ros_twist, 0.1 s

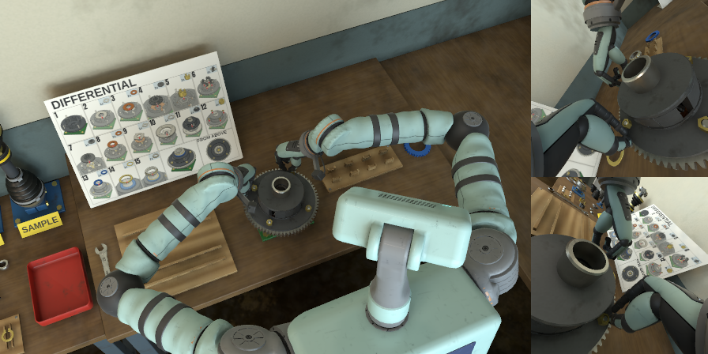R 539 -22 95, 0 0 -100, 71 70 0, 0, tips 10 32 104, 14 47 105, 5 37 63. L 521 92 93, 0 -1 -100, -70 71 -1, 0, tips 13 -31 105, 14 -47 105, 5 -36 63. Base. Camera -86 269 1180, 49 -18 -85, -37 -93 -1

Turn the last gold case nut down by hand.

right_twist: {linear: {x: -0.056, y: -0.056, z: -0.002}, angular: {x: 0.00, y: 0.00, z: 0.00}}
right_gripper: {position: 0.000}
right_thumb: {thumb_x: 0.000, thumb_y: 0.000, thumb_z: 0.000}
right_index: {index_x: 0.000, index_y: 0.000, index_z: 0.000}
right_middle: {middle_x: 0.000, middle_y: 0.000, middle_z: 0.000}
left_twist: {linear: {x: 0.053, y: -0.062, z: -0.001}, angular: {x: 0.00, y: 0.00, z: 0.00}}
left_gripper: {position: 0.000}
left_thumb: {thumb_x: 0.000, thumb_y: 0.000, thumb_z: 0.000}
left_index: {index_x: 0.000, index_y: 0.000, index_z: 0.000}
left_middle: {middle_x: 0.000, middle_y: 0.000, middle_z: 0.000}
cmd_vel: {linear: {x: 0.000, y: 0.000}, angular: {z: 0.00}}
